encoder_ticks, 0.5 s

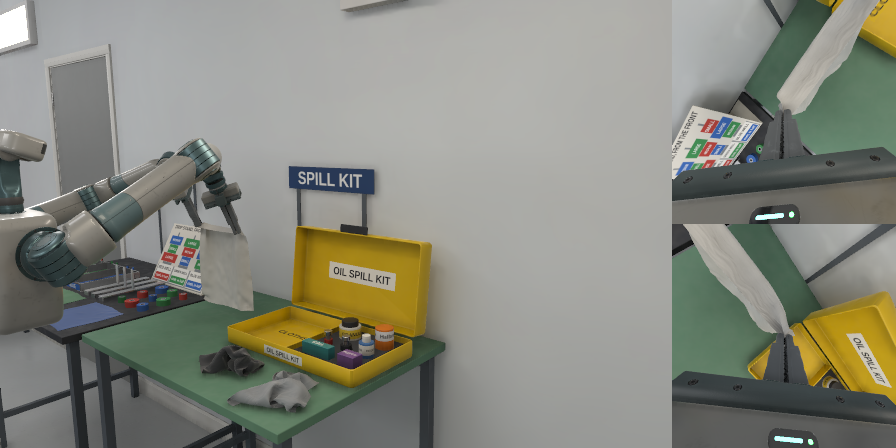R joints 124 12 -117 77 -75 67 15, 765 -40 363, 42 0 -91, 64 -71 29, 2. L joints 98 31 -72 85 75 -97 5, 765 200 366, 42 0 -91, -64 -71 -30, 2. Torso joints 734. Base. Camera -453 -1617 697, 73 66 -16, 67 -74 -1
3456,2184,715,2926,1195,2815,2222,2,3164,2404,1228,3012,2896,941,2106,2,734,0,0,2048

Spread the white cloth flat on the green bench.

3459,2214,692,3088,1153,2773,2349,0,3105,2462,1229,3173,2901,934,2208,3,734,0,0,2048
